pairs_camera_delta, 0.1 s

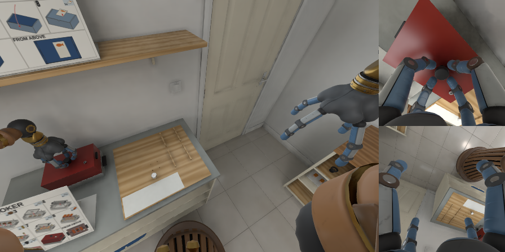R 436 24 480, 0 66 75, -99 9 -8, 195, tips 0 -110 179, 109 0 179, 0 109 179, -109 0 179. L -719 197 805, 0 66 75, -42 -68 60, 43, tips 0 32 179, 32 0 179, 0 -31 179, -32 0 179. Base. Camera 904, 0 -66 -75

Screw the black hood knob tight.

R: position x=+0 y=+0 z=+0 rotation rx=+0.0 ry=-0.1 rz=+0.0 ring ring_x=+0 ring_y=+0 ring_z=+0 | L: position x=+0 y=+1 z=-1 rotation rx=+0.0 ry=-14.9 rz=-16.9 thumb thumb_x=+0 thumb_y=+0 thumb_z=+0 index index_x=+0 index_y=+0 index_z=+0 middle middle_x=+0 middle_y=+0 middle_z=+0 ring ring_x=+0 ring_y=+0 ring_z=+0 | base forward=+0 left=+0 turn_left=+0.0
